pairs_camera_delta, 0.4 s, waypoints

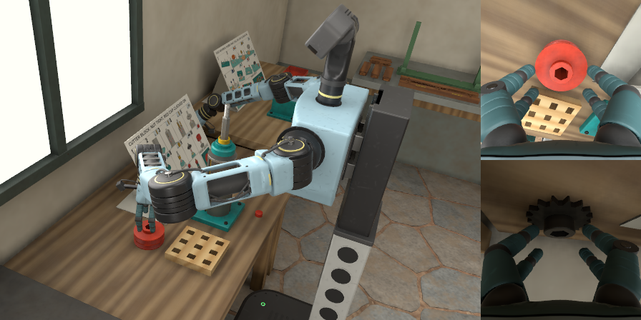R -257 -112 1858, -76 55 36, -2 53 -85, 54, tips 19 -35 131, 19 35 131, -19 35 131, -19 -35 131. L -272 175 1304, -11 84 53, 2 -53 85, 66, tips 18 41 131, 19 -41 131, -19 -41 131, -19 41 131. Base. Camera 954, 11 -84 -53

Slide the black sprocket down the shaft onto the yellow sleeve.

R: position x=+0 y=+0 z=+0 grip=-34 thumb thumb_x=+0 thumb_y=+15 thumb_z=+0 index index_x=+0 index_y=-18 index_z=+0 middle middle_x=+0 middle_y=-17 middle_z=+0 ring ring_x=+0 ring_y=+17 ring_z=+0 | L: position x=+0 y=+0 z=+0 grip=-1 index index_x=+0 index_y=+0 index_z=+0 middle middle_x=+0 middle_y=+0 middle_z=+0 ring ring_x=+0 ring_y=+0 ring_z=+0 | base forward=+0 left=+0 turn_left=+0.0
